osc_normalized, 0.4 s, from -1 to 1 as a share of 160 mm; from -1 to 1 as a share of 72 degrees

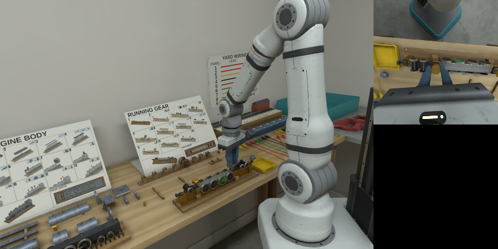R 239 -250 944, 0 0 -100, 66 75 0, 24. Base. Camera 289 590 1403, 13 -94 -33, -99 -11 -9

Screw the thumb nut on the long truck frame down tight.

[0.001, -0.001, -0.002, 0.000, 0.000, -0.002, 0.29, 0.000, 0.000, 0.000]
